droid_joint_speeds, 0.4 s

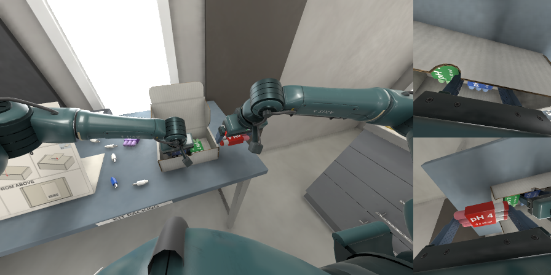R joints 97 55 -91 128 -109 80 -111, 447 -178 135, 46 6 -89, -11 99 1, 105. L joints 96 14 -112 94 -115 69 -85, 526 22 21, 46 5 -89, -11 99 0, 69. Torso joints 332. Base. Camera 112 -16 448, 74 -15 -66, -19 -98 0

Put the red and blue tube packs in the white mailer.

[0.00, 0.00, 0.00, 0.00, 0.00, 0.00, 0.00, 0.08, 0.20, 0.04, 0.11, 0.13, 0.19, 0.14, -0.03, 0.37, 0.000, 0.000, 0.000, 0.000]
